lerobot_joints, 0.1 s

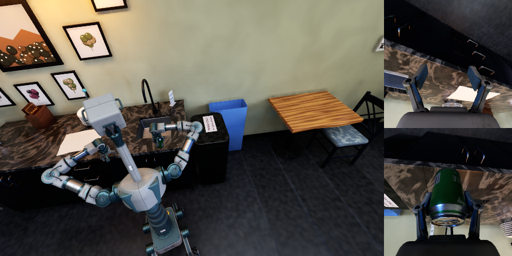R joints 133 53 -100 127 -81 89 -99, 434 -204 270, 33 -4 -94, 14 99 0, 66. L joints 137 53 -105 123 104 -88 76, 434 210 271, 26 3 -97, -14 99 -1, 86. Torso joints 254. Base. Camera -666 -185 1330, 71 -21 -67, -36 -93 -9
{"right_j1.pos": 133.4, "right_j2.pos": 52.6, "right_j3.pos": -100.4, "right_j4.pos": 126.6, "right_j5.pos": -81.0, "right_j6.pos": 88.8, "right_j7.pos": -99.3, "right_grip.pos": 68, "left_j1.pos": 136.8, "left_j2.pos": 52.7, "left_j3.pos": -105.0, "left_j4.pos": 123.4, "left_j5.pos": 104.2, "left_j6.pos": -87.6, "left_j7.pos": 76.2, "left_grip.pos": 90, "t1.pos": 253.6, "forward.pos": 0.0, "left.pos": 0.0, "turn_left.pos": 0.0}

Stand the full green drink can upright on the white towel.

{"right_j1.pos": 133.5, "right_j2.pos": 52.5, "right_j3.pos": -100.4, "right_j4.pos": 126.6, "right_j5.pos": -80.8, "right_j6.pos": 88.9, "right_j7.pos": -99.2, "right_grip.pos": 62, "left_j1.pos": 136.8, "left_j2.pos": 52.8, "left_j3.pos": -105.0, "left_j4.pos": 123.5, "left_j5.pos": 104.2, "left_j6.pos": -87.6, "left_j7.pos": 76.2, "left_grip.pos": 90, "t1.pos": 253.7, "forward.pos": 21.5, "left.pos": 63.6, "turn_left.pos": 0.1}
